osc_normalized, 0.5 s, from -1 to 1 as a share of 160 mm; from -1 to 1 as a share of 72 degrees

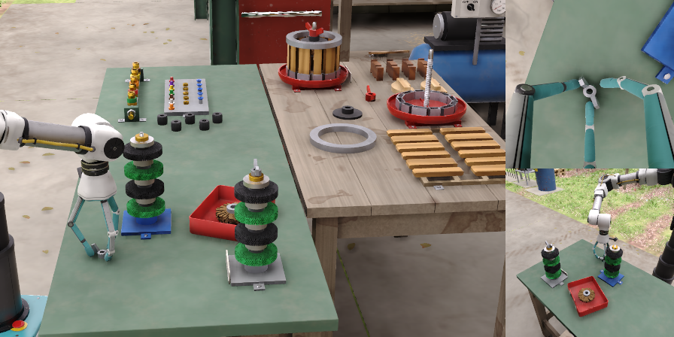R 420 -297 14, 0 0 -100, 99 14 0, 39, tips 0 -25 200, 23 13 200, -23 13 200. Base. Camera 889 -1899 947, -7 91 -41, 100 8 0

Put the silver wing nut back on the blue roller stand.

[0.004, 0.003, -0.008, 0.000, 0.000, 0.000, 0.74, 0.000, 0.046, 0.002, -0.033, -0.016, 0.001, 0.030, -0.014, 0.001, 0.000, 0.000, 0.000]
